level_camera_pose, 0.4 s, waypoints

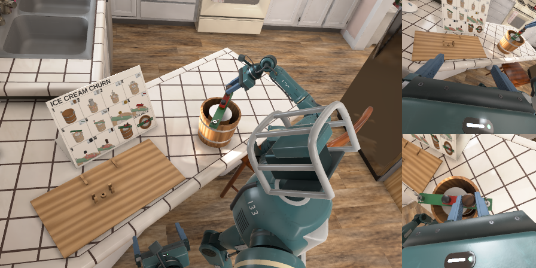R 260 907 1077, -63 78 3, 7 3 100, 28. L 4 852 362, -27 45 85, 94 -9 34, 110. Base. Camera 1150, 11 75 65, 99 -15 0
R565727519437578503507503600028 L501713341473545585594491534110 B500500500

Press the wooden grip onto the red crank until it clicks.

R565728519436577497508510599000
